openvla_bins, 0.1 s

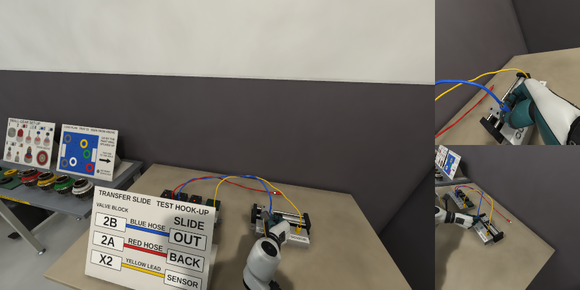R 207 287 645, -12 0 99, 99 -4 11, 3, tips 15 35 124, 15 60 126, 7 45 62, -10 44 56, -22 42 51. Base. Head -31 28. Camera 656, 1 -87 -48

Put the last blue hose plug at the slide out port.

125 132 130 128 128 128 1 128 128 128 128 128 128 128 128 128 128 128 128 128 128 128 128 128 128 128 128
